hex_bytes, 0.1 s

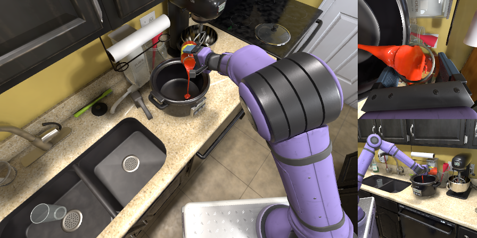R 52 529 595, -70 38 61, -38 -92 14, 81. Camera 1708, 0 88 48, 100 0 0

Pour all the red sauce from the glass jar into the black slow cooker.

8147FC8017E17FE7863DA
